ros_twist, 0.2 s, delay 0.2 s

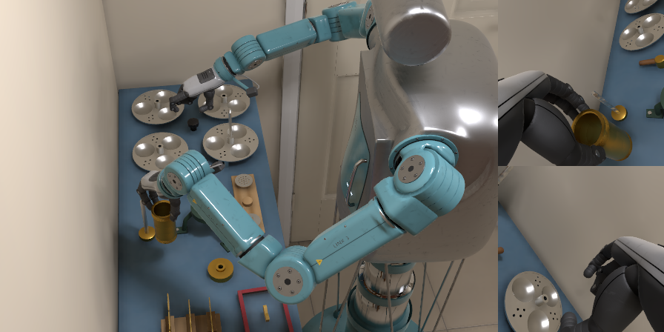R 508 -301 152, 34 -4 -94, 88 35 31, 35, tips 16 12 111, 15 81 112, 6 43 74. L 539 57 185, 0 1 -100, -77 64 1, 45, tips 15 -16 124, 24 -76 126, 6 -75 126. Base. Camera 344 1093 1386, 0 -70 -72, -100 0 0

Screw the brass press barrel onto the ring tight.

right_twist: {linear: {x: 0.000, y: 0.000, z: 0.000}, angular: {x: 0.00, y: 0.00, z: 0.00}}
right_gripper: {position: 0.035}
right_thumb: {thumb_x: 0.000, thumb_y: 0.000, thumb_z: 0.000}
right_index: {index_x: 0.000, index_y: 0.000, index_z: 0.000}
right_middle: {middle_x: 0.000, middle_y: 0.000, middle_z: 0.000}
left_twist: {linear: {x: -0.141, y: -0.155, z: 0.028}, angular: {x: 0.02, y: -0.02, z: 0.50}}
left_gripper: {position: 0.031}
left_thumb: {thumb_x: 0.000, thumb_y: 0.000, thumb_z: 0.000}
left_index: {index_x: 0.000, index_y: 0.000, index_z: 0.000}
left_middle: {middle_x: 0.000, middle_y: 0.000, middle_z: 0.000}
cmd_vel: {linear: {x: 0.000, y: 0.000}, angular: {z: 0.00}}
